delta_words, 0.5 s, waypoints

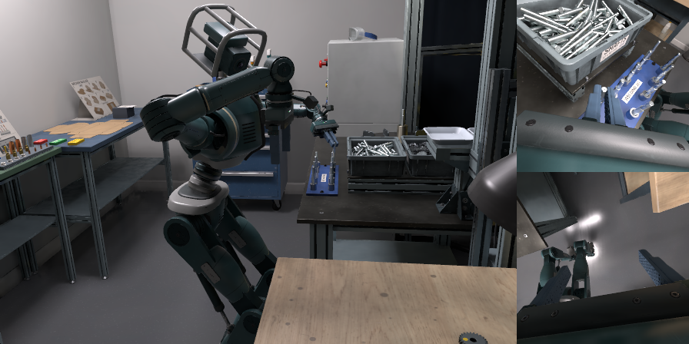R 45 312 1135, 0 100 0, -27 0 -96, 110. L 299 490 1896, 33 54 -77, -92 -1 -39, 8. Base. Camera 1410, -1 30 95, 100 4 0

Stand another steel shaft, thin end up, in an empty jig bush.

R right 0 L down 7 tipaway 0 close 8 B500500500
